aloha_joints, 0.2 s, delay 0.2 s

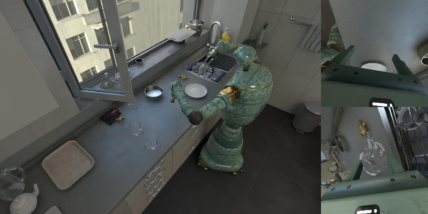R joints 96 68 -84 106 -88 71 30, 500 -243 168, 27 59 -76, -17 -75 -64, 69. L joints 76 82 -60 114 141 -108 154, 388 356 135, 2 -32 -95, 100 -6 4, 110. Torso joints 355. Base. Camera -216 1241 1137, 48 -52 -71, -75 -66 -3
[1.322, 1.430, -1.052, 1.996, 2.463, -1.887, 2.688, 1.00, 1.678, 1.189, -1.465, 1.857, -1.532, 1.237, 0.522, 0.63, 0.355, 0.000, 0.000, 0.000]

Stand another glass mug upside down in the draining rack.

[1.306, 1.596, -1.050, 2.061, 2.229, -2.015, 2.539, 1.00, 1.804, 1.148, -1.555, 1.846, -1.722, 1.437, 0.749, 0.54, 0.356, 0.000, 0.000, 0.000]
